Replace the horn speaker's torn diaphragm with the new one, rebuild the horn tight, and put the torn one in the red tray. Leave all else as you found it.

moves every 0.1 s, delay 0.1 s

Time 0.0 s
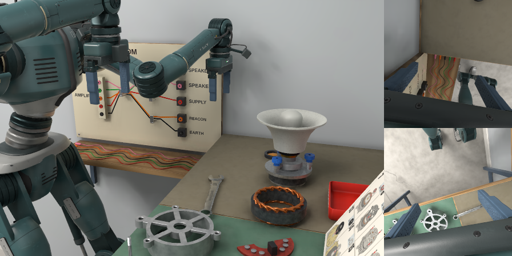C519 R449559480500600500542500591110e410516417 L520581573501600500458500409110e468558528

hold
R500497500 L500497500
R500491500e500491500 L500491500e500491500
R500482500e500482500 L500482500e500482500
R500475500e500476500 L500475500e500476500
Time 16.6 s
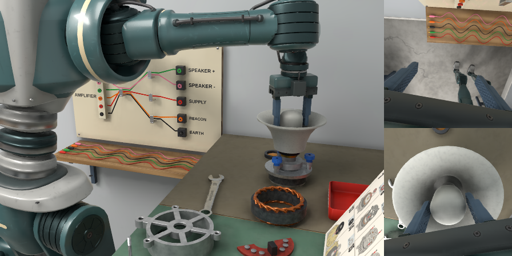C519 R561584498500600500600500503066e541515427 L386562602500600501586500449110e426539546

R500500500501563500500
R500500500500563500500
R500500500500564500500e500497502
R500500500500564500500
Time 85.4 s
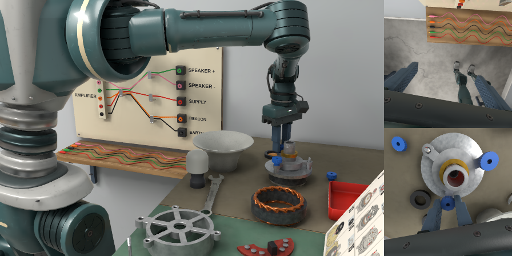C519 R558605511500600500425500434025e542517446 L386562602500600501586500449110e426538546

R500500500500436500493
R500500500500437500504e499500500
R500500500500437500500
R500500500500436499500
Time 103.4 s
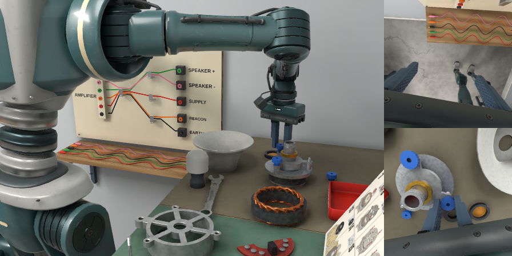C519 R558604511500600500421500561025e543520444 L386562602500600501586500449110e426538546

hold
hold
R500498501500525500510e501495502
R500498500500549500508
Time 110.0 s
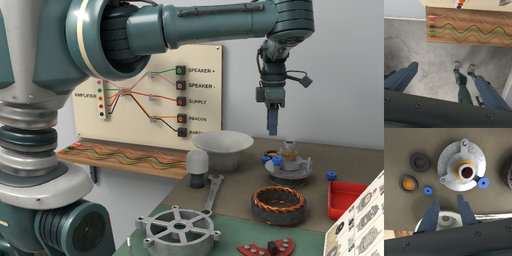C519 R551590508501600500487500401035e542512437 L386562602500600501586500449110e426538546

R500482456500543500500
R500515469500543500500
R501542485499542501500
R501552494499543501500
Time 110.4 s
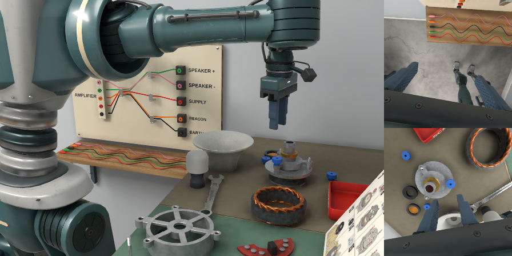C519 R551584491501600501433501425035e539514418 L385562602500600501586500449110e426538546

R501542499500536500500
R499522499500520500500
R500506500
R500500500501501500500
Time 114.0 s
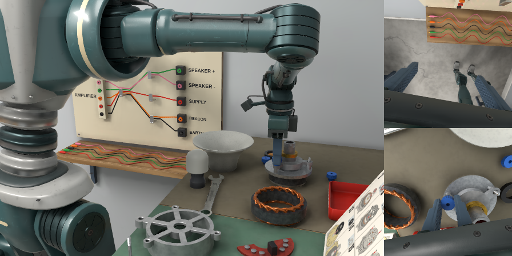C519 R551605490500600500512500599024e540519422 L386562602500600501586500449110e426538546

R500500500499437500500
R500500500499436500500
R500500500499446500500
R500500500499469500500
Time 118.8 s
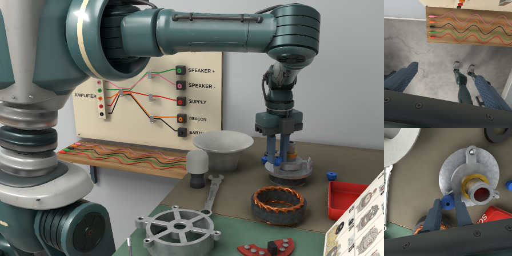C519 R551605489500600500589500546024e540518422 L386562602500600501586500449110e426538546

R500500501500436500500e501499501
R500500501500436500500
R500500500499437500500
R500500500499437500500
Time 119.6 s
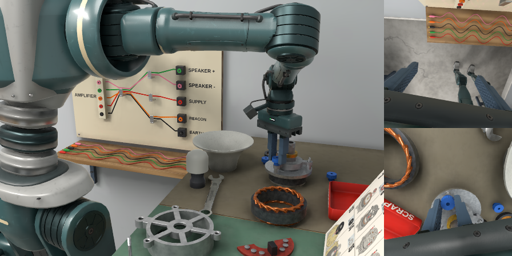C519 R551605490500600500435499576024e540518422 L386562602500600501586500449110e426538545

hold
hold
hold
R500500500500525500510
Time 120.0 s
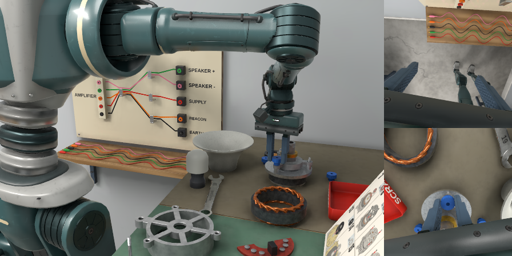C519 R551605490500600500414500550024e540518422 L386562602500600501586500449110e426538545

R500500500500550500509e500498502 Le500500501
R500500500500562500500
R500500500500562500500
R500500500500563500500
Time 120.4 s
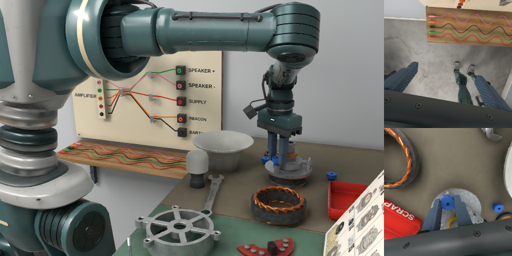C519 R551605490500600500453500588028e540518422 L385562602500600501586500449110e426538546

R500500499500563500500
R500500500500563500500e501499500
R500500500501564500500
R500500500501563500500
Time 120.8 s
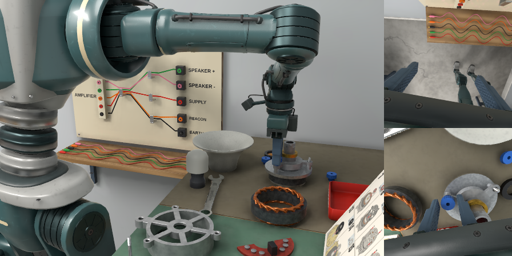C519 R551605489500600500540500592033e540519422 L386562602500600501586500449110e426538546

R500501500500563500500
R500500500500563500500e501499501
R500500500500564500500
R500500500501563500500
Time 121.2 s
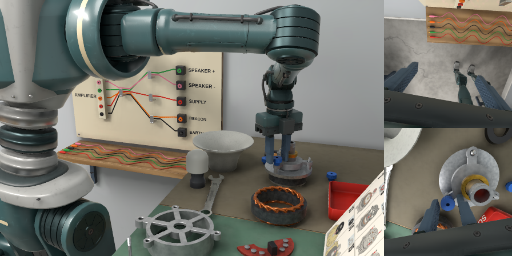C519 R551605490500600500597500526033e540519422 L386562602500600501586500449110e426538545

R500500500501563500500
R500500500500563500500e501499500
R500500500500564500500
R500500501500563500500
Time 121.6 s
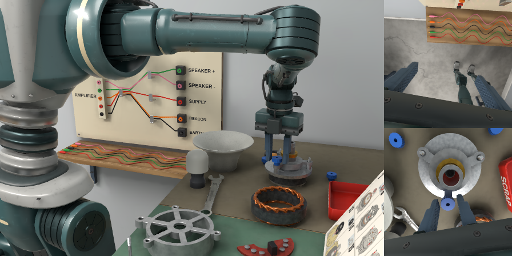C519 R551605489500600500580500440033e540519422 L386562602500600501586500449110e426538545

R500500500500563500500
R500500499500562500500e501499500
R500500499500564500500
R500500501501564500500
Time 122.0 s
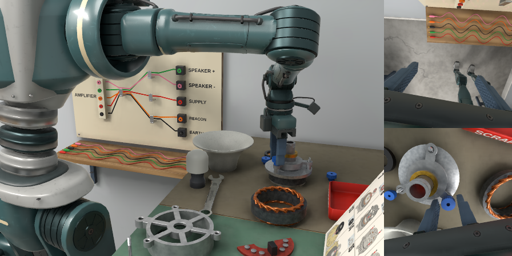C519 R551605489500600500504500400033e540519422 L386562602500600501586500449110e426538545

R500500500501563500500
R500500500500562500500e501499500
R500500500500554500487
R500500501500514500500
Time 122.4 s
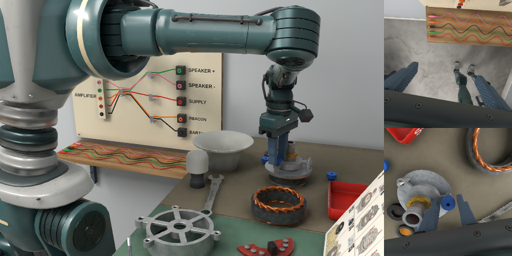C519 R551605489500600500424500435033e540519422 L386562602500600501586500449110e426538545

R500500500500468500500
R500500500499442500500e501498501
R500500500499437500500
R500500500500436500494
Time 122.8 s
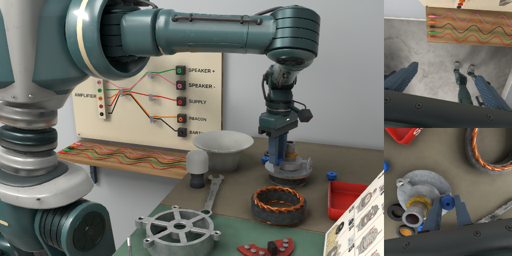C519 R551605490500600500439500420025e540519422 L385562602500600501586500449110e426538546

R500500500500436500500
R500500500500437500500e501498500
R500500500500437500500
R500500500499437500500
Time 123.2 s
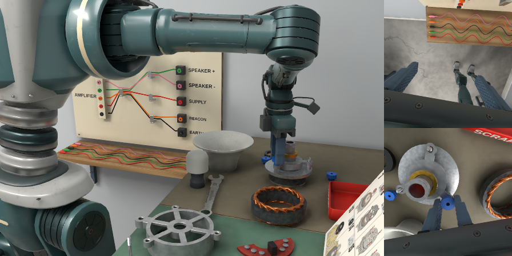C519 R551605489500600500525500403024e540519422 L386562602500600501586500449110e426538545

R500500500499437500500
R500500500499438500500
R500500500499437499500e500497502 Le500500501
R500500500500437499500
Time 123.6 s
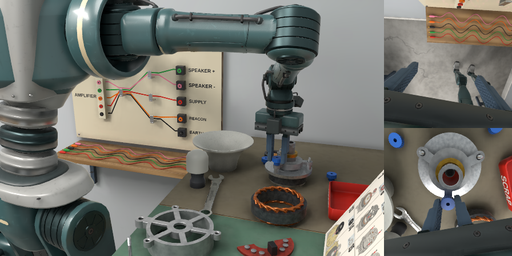C519 R551605489500600500591500459024e540519422 L386562602500600501586500449110e426538545

R500500500500436500500
R500500500499436500500
R500500500499437500500
R500500500499438500500
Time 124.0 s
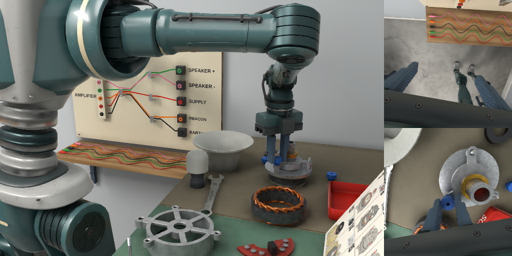C519 R551605489500600500589500547024e540519422 L386562602500600501586500449110e426538546

R500500500500437500500e501498501
R500500500500436500500
R500500500499437500500
R500500500499437500500
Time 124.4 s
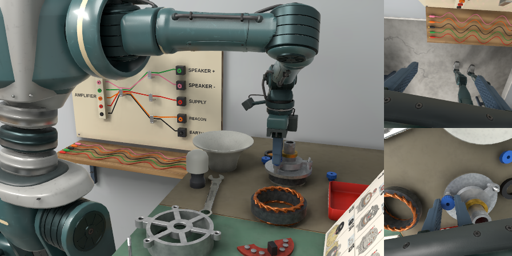C519 R551605490500600500519500598024e540518422 L386562602500600501586500449110e426537545

R500500500499437500500
R500500500499437500500e500497501 Le500500501
R500500500499441499500
R500500500499462499500
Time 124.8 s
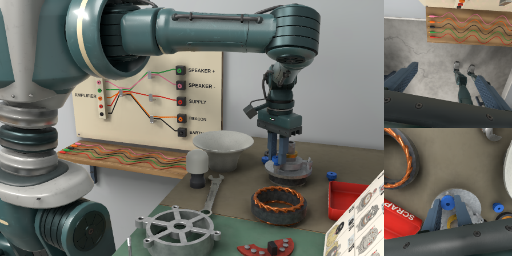C519 R551605490500600500435500576024e540518422 L385562602500600501586500449110e426538545

R500500500500484500500
hold
hold
R500500500500525500510
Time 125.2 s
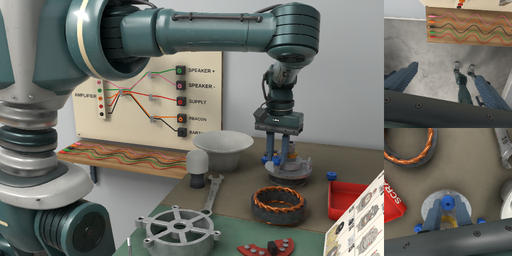C519 R551605490500600500413500550024e540518422 L386562602500600501586500449110e426538546

R500500500500550500509
R500500500500562500500e501500501
R500500500500563500500
R500500500500563500500
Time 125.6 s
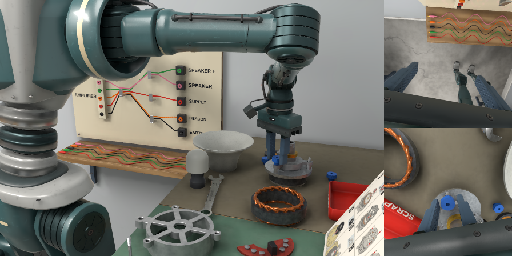C519 R551605490500600500453500588033e540518422 L386562602500600501586500449110e426538545

R500500500500563500500e501500500
R500500500501562500500 Le498504501
R500500500501562500500
R500500500501563500500
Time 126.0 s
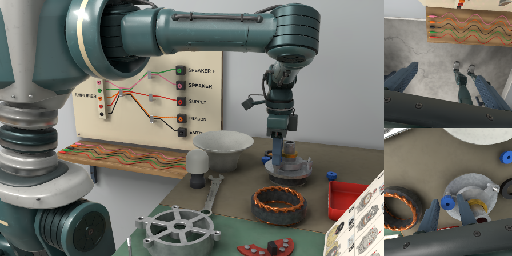C519 R551605490500600500540500592033e540518422 L386562602500600501586500449110e426538546

R500500500500563500500e501498501
R500500500500563500500
R500500500500563500500
R500500500500564500500
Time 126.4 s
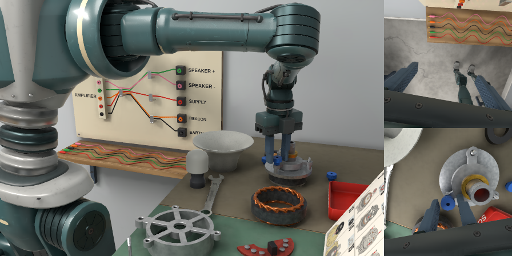C519 R551605490500600500596500526033e540518422 L386562602500600501586500449110e425538546

R500500500501563500500
R500500500501564500500e501499500
R500500500500563500500
R500499501500563500500
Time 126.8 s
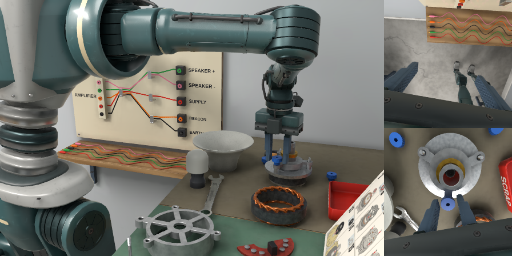C519 R551605489500600500581500441033e540519422 L386562602500600501586500449110e425538546

R500500500500564500500
R500500499500563500500
R500500499500564500500e501499500
R500500500500563500500
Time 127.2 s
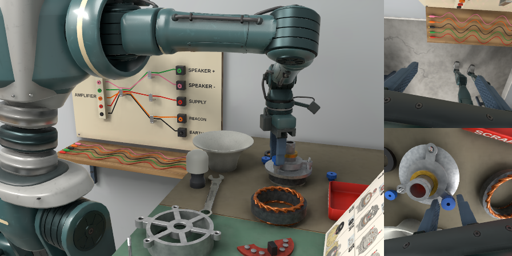C519 R551605490500600500503500400033e540519422 L386562602500600501586500449110e425538546

R500500501501563500500
R500501500500563500500
R500500500500555500487e501499500
R500500500500513500500
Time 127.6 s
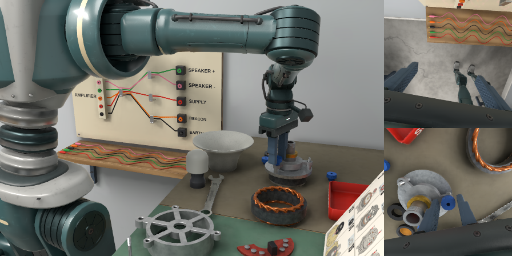C519 R551605490500600500424500435033e540519422 L386562602500600501586500449110e425538546

R500499500500467500500
R500500500500442500500
R500500500500438500500e501498500
R501500500500436499494
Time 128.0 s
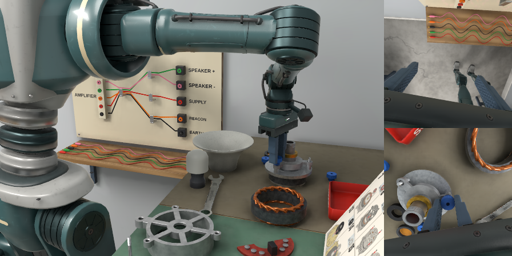C519 R551605490500600500439500420025e540519422 L385562602500600501586500449110e425538546

R501500500499436499500
R501500500499437500500
R501500500499438500500
R501500500499437500500e501498501
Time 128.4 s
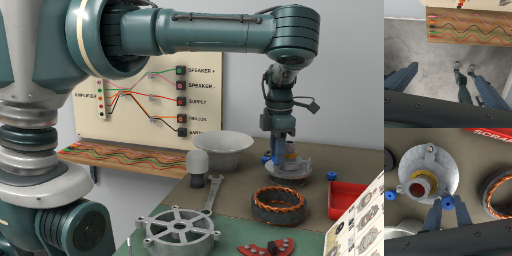C519 R551605489500600500525500403024e540519422 L385562602500600501586500449110e425538546

R501500500500437499500
R501500500500437499500
R500500501499436499500
R500500501499436499500e501497502 Le500500501
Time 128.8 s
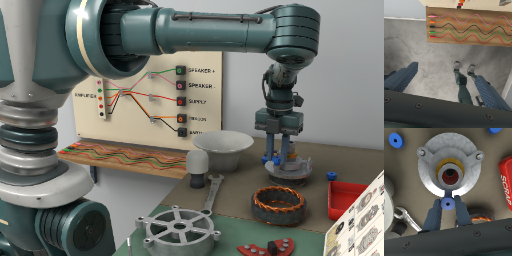C519 R551605489500600500591500459024e540519422 L385562602500600501586500449110e425538546

R500500501499436499500
R500500501500437500500
R500500501500437500500
R500500501500437500500
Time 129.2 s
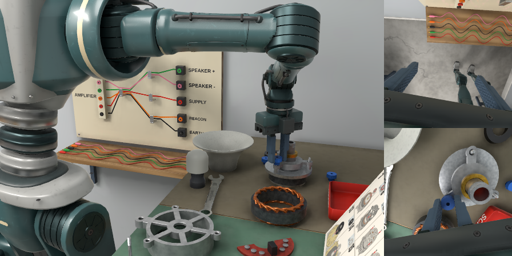C519 R551605489500600500589500546024e540518422 L386562602500600501586500449110e425538546

R500500501500436500500e501499501
R500500500500436500500
R500500500499437500500
R500500500499437500500
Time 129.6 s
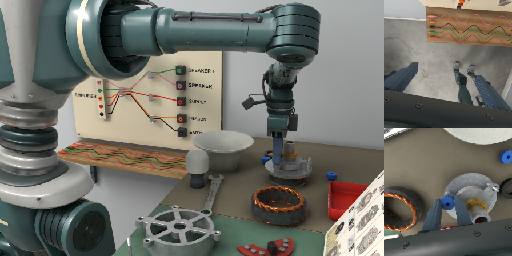C519 R551605489500600500519500598024e540518422 L386562602500600501586500449110e425538546

R500500500499437500500e500497502 Le500501500
R500500500499437500500
R500500500499442499500
R500500500499462499500
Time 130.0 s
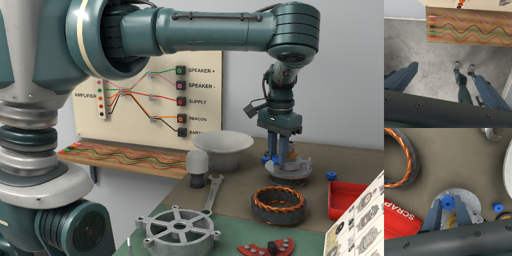C519 R551605490500600500435500576024e540518422 L386562602500600501586500449110e425538546

hold
R500500500500497500500
hold
hold
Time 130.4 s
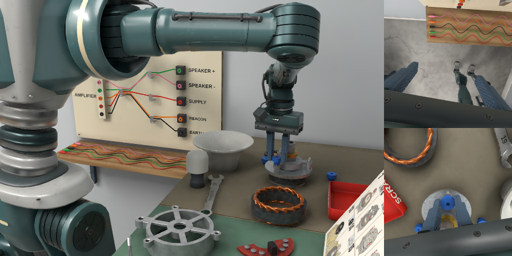C519 R551605490500600500413500550024e540518422 L386562602500600501586500449110e425538546

R500500500500525500510
R500500500500550500509
R500500500500562500500e501499501
R500500500500563500500
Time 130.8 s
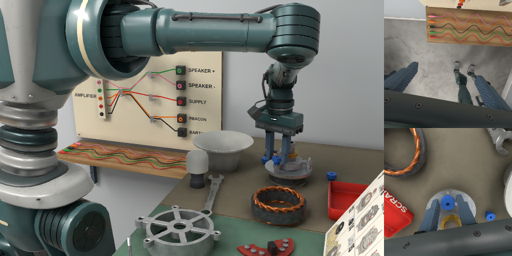C519 R551605490500600500434500576033e540518422 L386562602500600501586500449110e425538546

R500500500500563500500
R500500500500563500500
R500500500501562500500e500499500 Le500500501
R500500500501562500500
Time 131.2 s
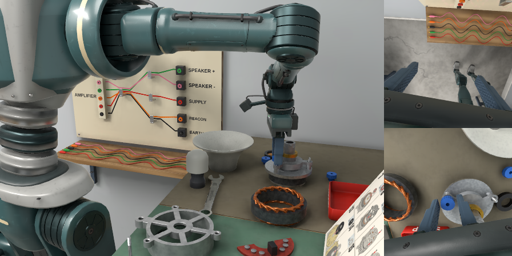C519 R551605490500600500518500598033e540519422 L386562602500600501586500449110e425538546

R500500500501563500500
R500500499500563500500
R500500499500562500500
R500500500500563500500e501499501
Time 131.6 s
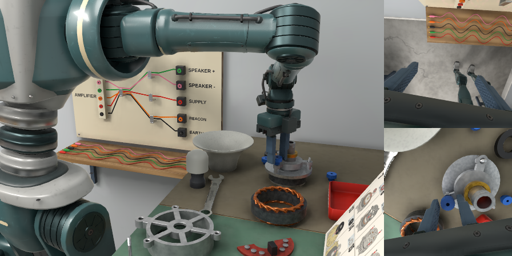C519 R551605490500600500588500548033e540519422 L386562602500600501586500449110e426538546

R500500500500563500500
R500500501501562500500
R500500500501563500500
R500500500500563500500e501499500
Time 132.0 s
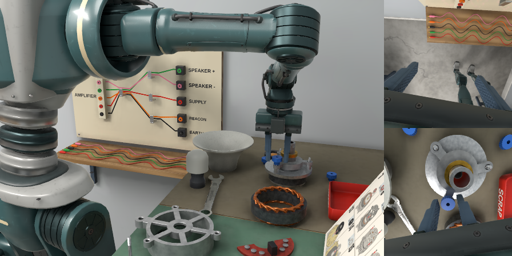C519 R551605490500600500592500462033e540519422 L386562602500600501586500449110e426538545

R500500500500563500500
R500500501500562500500
R500500500500563500500
R500500499500563500500e501499500
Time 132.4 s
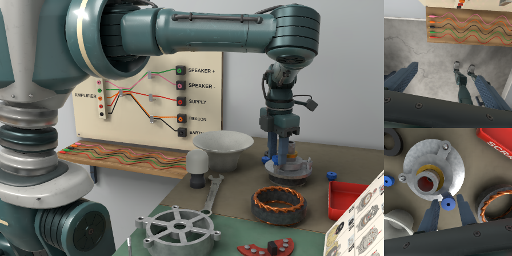C519 R551605490500600500529500404033e540519422 L386562602500600501586500449110e426538545

R500500499501562500500
R500500500501563500500
R500500500500562500500
R500500500500555500487
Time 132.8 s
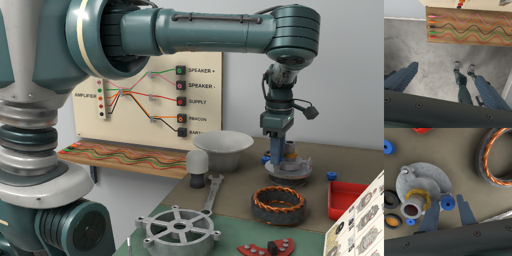C519 R551605489500600500443500418033e540519422 L386562602500600501586500449110e426538545

R500500500500513500500e501498501
R500500500500468500500
R500499501500443500500
R500499501499438500500
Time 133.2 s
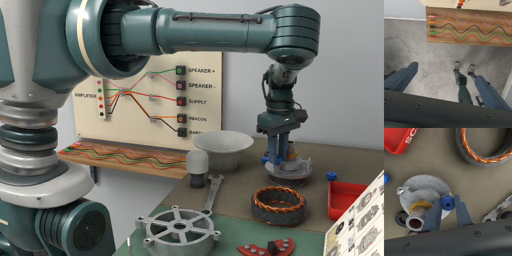C519 R551605489500600500426500433025e540519422 L386562602500600501586500449110e426538545

R500499500499438500494
R499499500500437500500e501498500
R499499500500437500500
R499499500499438500500
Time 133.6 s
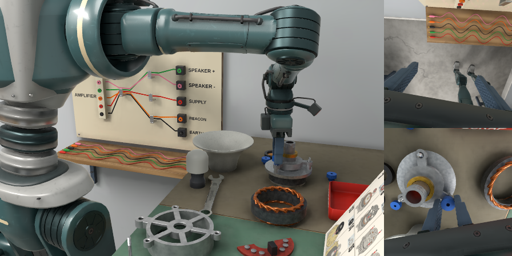C519 R551605490500600500506500400024e540519422 L386562602500600501586500449110e426538545

R499499500499436500500
R500499500499437500500
R500498500499437500500e500497501 Le500500501
R500498500499438499500
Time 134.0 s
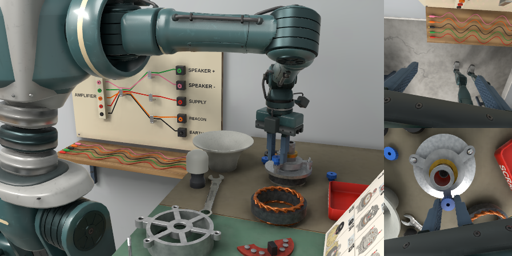C519 R551605490500600500581500442024e540519422 L386562602500600501586500449110e426538545

R500498500499438499500
R500498500500437499500
R500498499500437500500e501499500
R500498500500437500500
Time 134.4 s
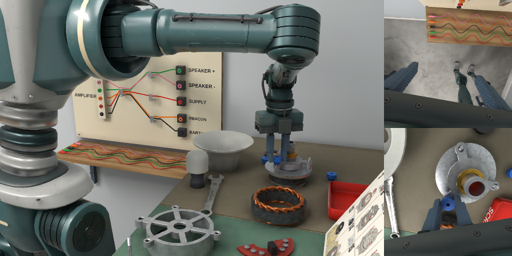C519 R551605490500600500596500526024e540519422 L386562602500600501586500449110e426538546

R500498500500437499500
R501498500500438499500
R501498500499438500500e501498500
R501498500499437500500
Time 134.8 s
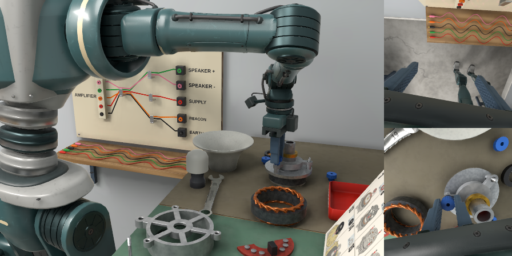C519 R551604490500600500540500592024e540519422 L386562602500600501586500449110e426538545

R500498500500437499500
R500498500500437499500
R500497501499437500500e500497502 Le500500501
R500497501499441500500
